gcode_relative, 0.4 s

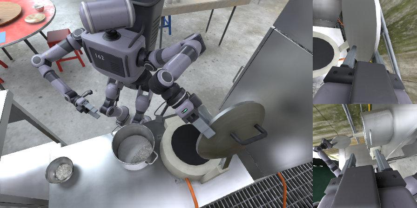R 394 48 174, 14 99 -8, -1 -8 -100, 61. L 418 621 532, 13 87 -48, 80 19 56, 51. Camera 695 554 974, -54 -22 -82, -42 91 3

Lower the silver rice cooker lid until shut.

T1 G91 G1 X0.0 Y-0.1 Z0.0
T2 G91 G1 X-34.0 Y-44.4 Z-37.2 A-2.1 B-11.5 C9.2 S50.4
